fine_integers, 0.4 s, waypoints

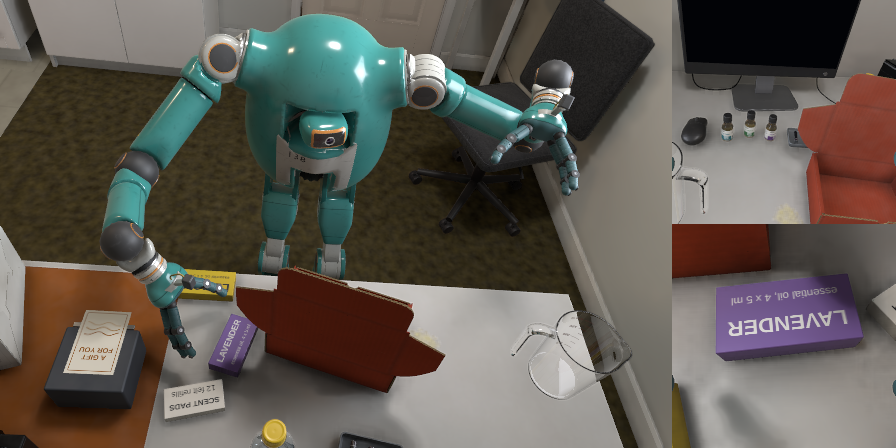R 574 -198 65, 19 59 -78, 96 -30 0, 126, tips 0 -75 146, 12 74 147, -12 74 147. L 390 398 394, 92 -28 -29, -25 -96 12, 126, tips 0 75 145, 12 -74 147, -12 -74 147. Base. Camera 1076 -28 991, -65 8 -76, -2 99 12
57436,-19766,6547,-21297,-15702,-7447,12610,0,-7497,14555,1151,7371,14671,-1152,7372,14670,39010,39810,39445,23313,-1995,16995,12610,0,7515,14544,1151,-7410,14652,-1151,-7410,14652,0,0,0

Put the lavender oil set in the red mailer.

59600,-13945,6436,-20792,-16255,-7136,12610,0,-7487,14559,1151,7361,14675,-1152,7361,14675,39029,39809,39437,23314,-1997,16996,12610,0,7516,14544,1152,-7410,14652,-1151,-7410,14652,-4,-26,-1
